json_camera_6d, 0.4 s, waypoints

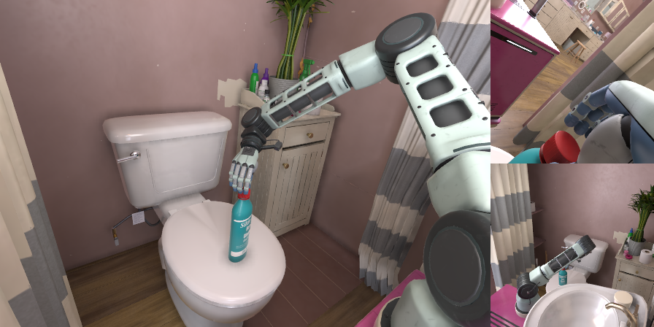R 2 69 697, -16 98 9, -18 6 -98, 39, tips 13 15 104, 18 66 105, 3 67 105, -11 67 102, -23 68 91. Camera 603, 9 -90 -43
{"arm": {"position": [0.002, 0.069, 0.697], "rotation": [0.971, 0.174, -0.167, -0.180, 0.060, -0.982], "gripper": 0.039, "thumb": [0.013, 0.015, 0.104], "index": [0.018, 0.066, 0.105], "middle": [0.003, 0.067, 0.105], "ring": [-0.011, 0.067, 0.102], "little": [-0.023, 0.068, 0.091]}}

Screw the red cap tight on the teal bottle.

{"arm": {"position": [0.002, 0.069, 0.697], "rotation": [0.968, 0.176, -0.176, -0.189, 0.059, -0.980], "gripper": 0.026, "thumb": [0.013, 0.021, 0.105], "index": [0.018, 0.057, 0.106], "middle": [0.003, 0.057, 0.106], "ring": [-0.011, 0.059, 0.102], "little": [-0.023, 0.059, 0.091]}}
